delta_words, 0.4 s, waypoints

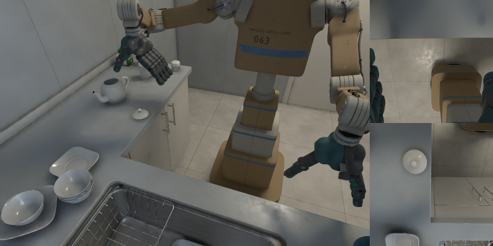R -213 481 930, 0 100 0, 93 0 -36, 156, tips 0 -122 161, 43 121 166, 14 121 166, -14 121 166, -43 121 166. L 412 622 453, 0 100 0, -93 0 37, 156, tips 0 97 180, 43 -93 183, 14 -93 183, -14 -93 183, -43 -93 183. Camera 738, -2 63 77, 100 4 0

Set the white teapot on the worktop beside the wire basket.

R left 38 down 13 away 32 tipnear 1 ccw 1t500513511i500484510m500484510r500484510l500484510 L right 0 tipaway 0
